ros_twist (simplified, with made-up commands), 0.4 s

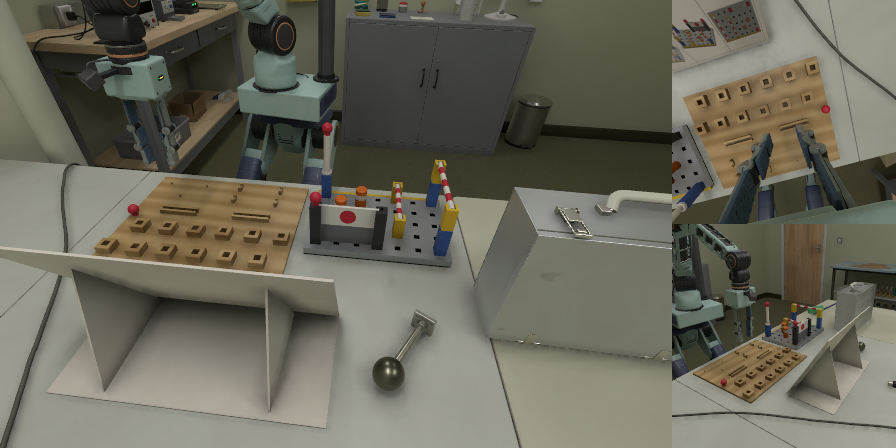R 562 -35 189, 1 0 -100, 13 -99 0, 42. Base. Camera 1093 473 533, -76 -18 -63, -26 97 3

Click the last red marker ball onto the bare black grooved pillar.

twist: {linear: {x: 0.011, y: -0.211, z: -0.086}, angular: {x: 0.00, y: 0.01, z: -0.20}}
gripper: {position: 0.045}
cmd_vel: {linear: {x: 0.000, y: 0.000}, angular: {z: 0.000}}
